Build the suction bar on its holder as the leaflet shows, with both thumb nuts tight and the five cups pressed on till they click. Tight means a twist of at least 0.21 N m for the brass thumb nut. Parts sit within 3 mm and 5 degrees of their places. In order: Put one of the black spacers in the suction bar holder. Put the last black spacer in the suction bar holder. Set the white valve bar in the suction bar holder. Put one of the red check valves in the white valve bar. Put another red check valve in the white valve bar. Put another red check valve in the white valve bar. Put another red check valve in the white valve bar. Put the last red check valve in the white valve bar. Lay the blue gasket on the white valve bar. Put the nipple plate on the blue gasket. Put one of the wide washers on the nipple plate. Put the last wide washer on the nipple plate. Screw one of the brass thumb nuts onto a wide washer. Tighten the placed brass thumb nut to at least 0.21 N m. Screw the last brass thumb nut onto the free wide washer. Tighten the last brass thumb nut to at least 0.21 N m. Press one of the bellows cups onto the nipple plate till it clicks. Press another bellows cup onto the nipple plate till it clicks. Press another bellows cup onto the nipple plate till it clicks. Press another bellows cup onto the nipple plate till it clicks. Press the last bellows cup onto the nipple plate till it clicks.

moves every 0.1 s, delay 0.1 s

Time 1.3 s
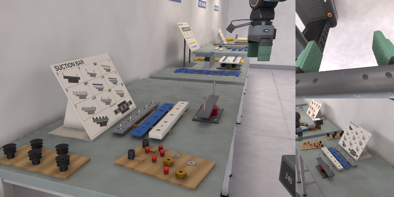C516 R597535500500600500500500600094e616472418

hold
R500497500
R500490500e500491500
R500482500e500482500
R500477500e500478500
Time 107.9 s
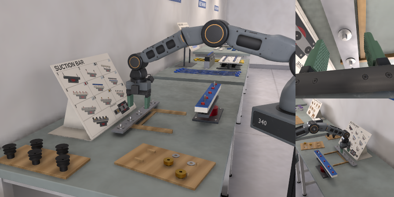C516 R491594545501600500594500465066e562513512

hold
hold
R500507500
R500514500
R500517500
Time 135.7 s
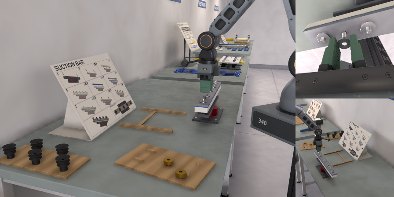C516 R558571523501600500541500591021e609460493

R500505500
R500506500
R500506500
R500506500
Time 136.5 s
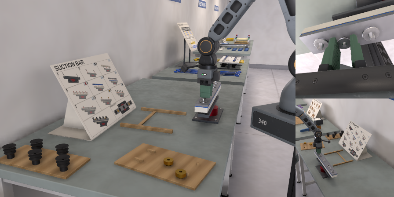C516 R558576523501600500541500591021e606461495

R500506500
R500505500
R500504500
hold
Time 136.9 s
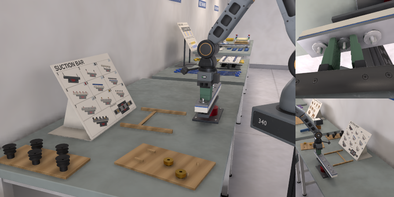C516 R558578523501600500541500591021e604462496

R500501500
hold
hold
R500501500500500500515
R500501500500500500509
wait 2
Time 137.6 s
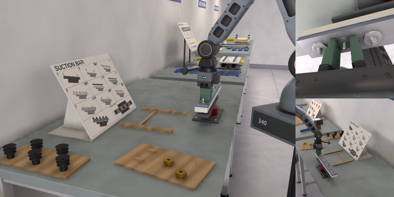C516 R558578523501600500541500591022e604462496

hold
hold
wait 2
R499489499
R498477495500500500512
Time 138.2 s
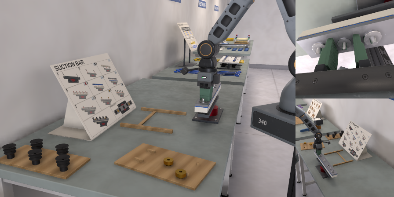C516 R558578523501600500541500591030e605462496

R491477481500499500500
R482485465
R477493456500498499500
R476498453
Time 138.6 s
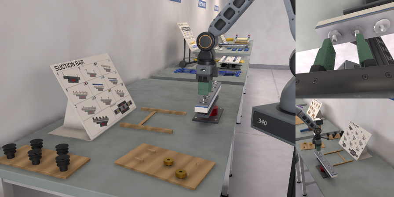C516 R554570515501600500541500591042e609460491

R476500452499498500500
R475501452
R475501453500498501500
R476501452500498500500
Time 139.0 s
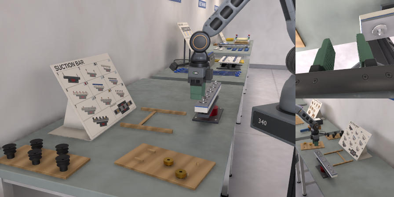C516 R544569495501600500538499592042e604461485

R476501452499498500500
R476504453
R476508453499498500500
R476513453
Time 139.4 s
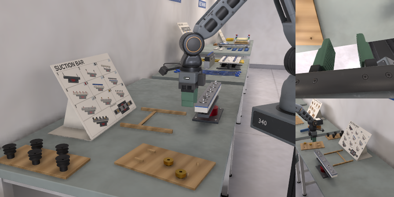C516 R533570474501600501536499593042e597464479

R477518455500498501500
R478523457500498501500
R479528459499498501500
R480532462499498500500
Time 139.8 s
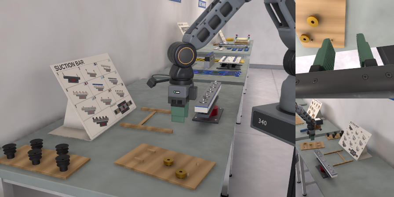C516 R524577455501600501533499594042e586471470

R482534466
R484535470499499501500
R490531481499499501500
R496524492
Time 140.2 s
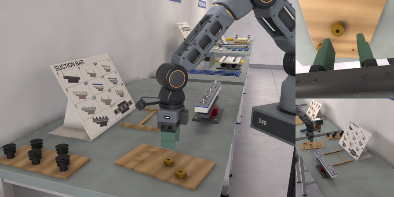C516 R516591440501600500531499595042e575484461

R499513498
hold
hold
hold
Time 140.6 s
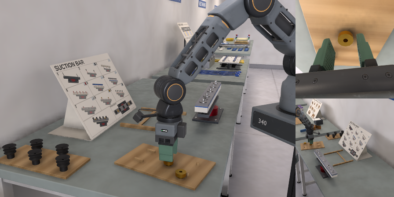C516 R515598438501600500530500595042e572488459

R500506501
R500512501
R500512501
R500509501
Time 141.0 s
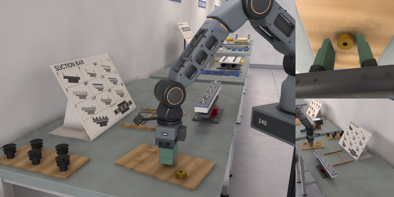C516 R515601438501600500530500595042e571490458

R500505500
hold
hold
R501500500501500500460
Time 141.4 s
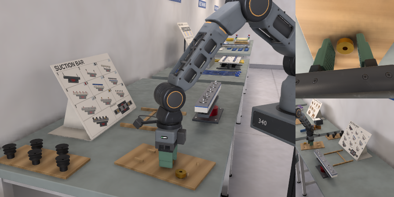C516 R515603438500600500530500595042e570491458

R500500500501500500460
R500500500500500500460
R500500500500500500460
hold
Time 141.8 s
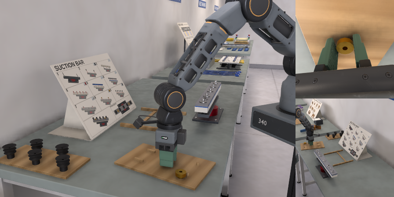C516 R515603438500600501530499595030e570491458

R500500500
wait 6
R501487501
R502473505500499500500
R508466518500493500500
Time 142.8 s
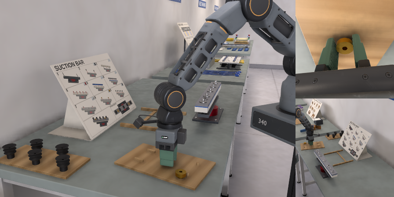C516 R515601438500600501530499595029e571490458

R515466533500486499500
R519467545500481499500
R522468552500478500500
R524471555500478500500
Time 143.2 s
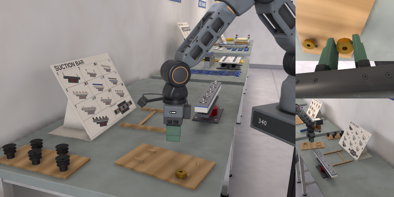C516 R520586451501600500513500599029e579477467

R525473555500478499500
R525476556501478499500
R526479558501478500500
R527483559500477500500
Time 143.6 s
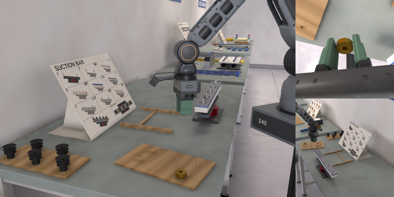C516 R531574474500600500480500598029e593466479

R527487560500476499500
R527492561501476499500
R527495561501476500500
R527497561501476500500
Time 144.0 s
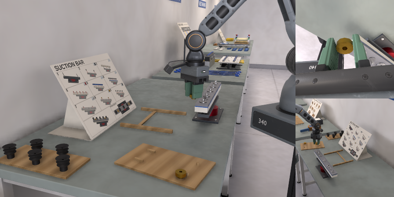C516 R543569500501600499447501585029e604461487

R527499562501477500500
R526499562501477500500
R527498563501476500500
R528498562501476499500
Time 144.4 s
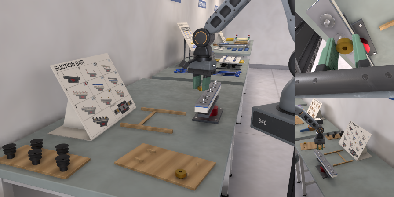C516 R554568526500600499422501562029e608460494

R527498561501477499500
R527496562501478500500
R527495563501478500500
R527494561501478500500
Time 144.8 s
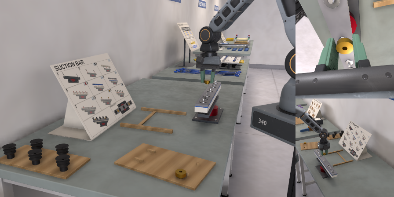C516 R566566553500600499405500532029e610462504

R527494561500478500500
R525497557500478500500
R522501550501480499500
R514509532501488499500
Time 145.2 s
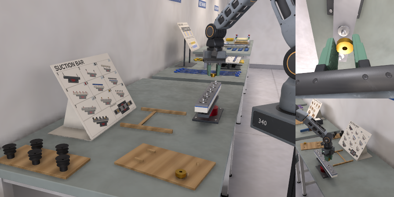C516 R579564581500600499400500496029e612468519

R507516516
R502512505
R500504502
hold
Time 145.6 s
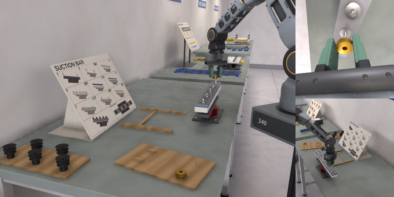C516 R581569587501600499401501489029e611471523

hold
R500502500
R500504500
R500505500
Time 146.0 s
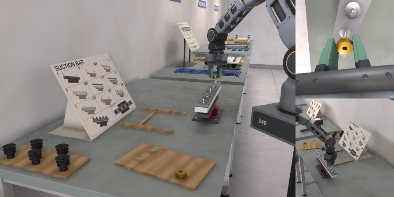C516 R581569587501600499401501489029e611471523

R500505500
R500505500
R500506500
R500506500
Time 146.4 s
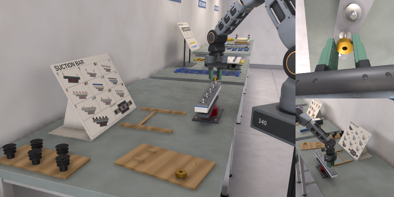C516 R581572587501600499401501489029e610472524

R500506500
R500505499
R500505499
R500505500
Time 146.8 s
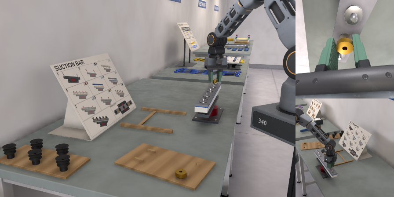C516 R581574587501600499401501489029e610473525

R500505500
R500500500
hold
hold
